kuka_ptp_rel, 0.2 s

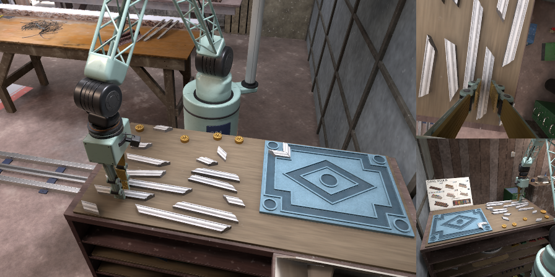R joints 40 31 107 0 41 -104, 584 -464 42, 0 0 -100, 90 -44 0, 24. Torso joints 24. Base. Camera 1277 -378 786, -74 21 -64, 26 96 1

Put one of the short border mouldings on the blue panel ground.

PTP_REL {A1 0.00, A2 -0.20, A3 -0.08, A4 -0.01, A5 0.28, A6 0.01}
GRIP(15.2)
